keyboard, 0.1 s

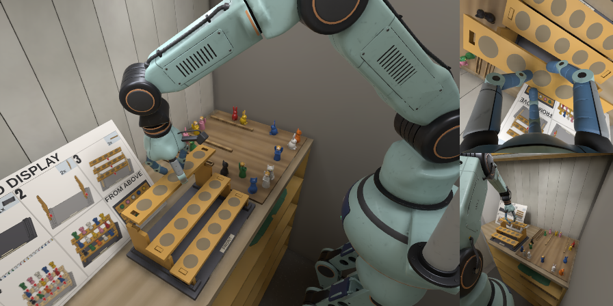R -140 457 502, 10 98 17, -52 20 -83, 37, tips 0 -15 143, 30 10 147, -31 11 147. Base. Camera 643, 0 62 78, 100 0 0

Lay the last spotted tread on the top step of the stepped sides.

> a1 f1 s1 x15
